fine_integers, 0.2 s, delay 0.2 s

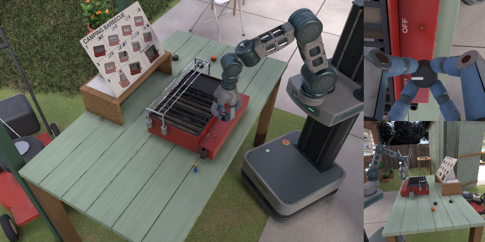R 561 -34 170, 0 1 -100, 16 99 1, 30, tips 0 -25 156, 25 0 157, 0 24 157, -24 0 157. Base. Camera 1185 769 1167, -32 -62 -72, -88 47 -1
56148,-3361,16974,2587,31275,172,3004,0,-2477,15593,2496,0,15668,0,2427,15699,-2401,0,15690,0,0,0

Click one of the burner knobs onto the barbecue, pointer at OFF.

56231,-3188,16970,2590,31308,45,1539,0,423,13992,-2104,100,11968,-100,-2274,11899,2204,100,12085,-4167,171,-826
